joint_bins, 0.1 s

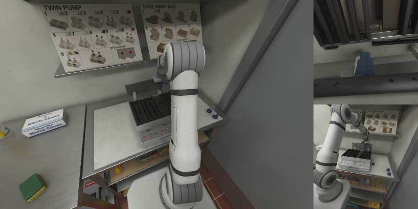R joints 15 26 92 4 52 -17, 635 -141 1062, 18 0 -98, 0 100 0, 0. Torso joints 505. Base. Camera 1 121 1542, 68 -25 -68, -35 -94 0

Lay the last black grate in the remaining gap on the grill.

127 130 126 128 126 129 0 128 128 128 128
